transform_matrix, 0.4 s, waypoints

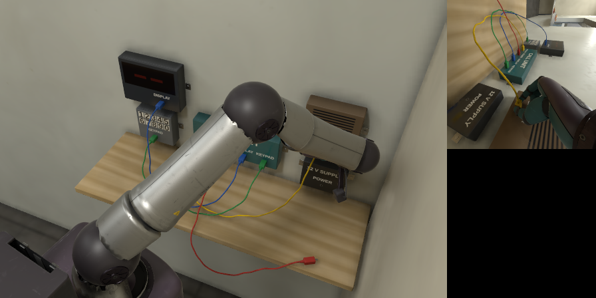R 660 -165 220, 79 11 -61, -19 98 -7, 2, tips 17 35 123, 16 60 125, 6 45 63, -11 43 56, -22 41 51. Base. Camera -195 -396 990, 63 39 -67, 53 -85 1
matrix: -0.587 -0.190 0.787 0.660 -0.173 0.979 0.107 -0.165 -0.791 -0.073 -0.607 0.220; gripper: 0.002; thumb: 0.017 0.035 0.123; index: 0.016 0.060 0.125; middle: 0.006 0.045 0.063; ring: -0.011 0.043 0.056; little: -0.022 0.041 0.051
base: 0.000 0.000 0.000

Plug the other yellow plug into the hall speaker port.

matrix: -0.584 -0.186 0.790 0.661 -0.171 0.980 0.104 -0.166 -0.793 -0.075 -0.604 0.220; gripper: 0.005; thumb: 0.017 0.032 0.124; index: 0.015 0.064 0.125; middle: 0.006 0.045 0.064
